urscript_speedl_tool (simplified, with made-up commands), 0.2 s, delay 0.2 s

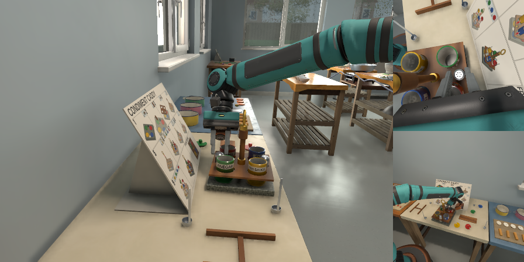R 75 320 789, -6 86 -50, -99 -1 11, 30. Camera 408, 0 31 95, 100 -1 0

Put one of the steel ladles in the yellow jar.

speedl(in_tool([0.184, 0.086, 0.000, -0.06, -0.22, 0.12]), a=5)
rq_move(200)
